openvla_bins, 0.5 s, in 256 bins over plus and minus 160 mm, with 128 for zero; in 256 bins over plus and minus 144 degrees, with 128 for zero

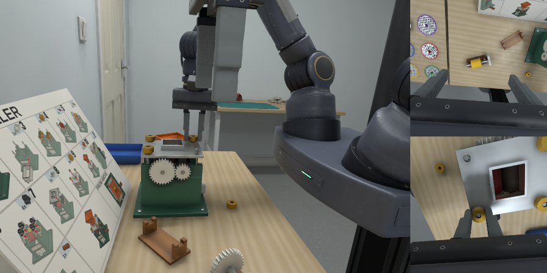R -31 -1 694, -6 96 27, -100 -5 -6, 23. L 7 -58 283, -6 96 27, -15 -28 95, 110. Base. Camera 345, 6 -96 -27

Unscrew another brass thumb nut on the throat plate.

128 128 128 131 77 113 28 128 128 128 128 128 128 255 128 128 128
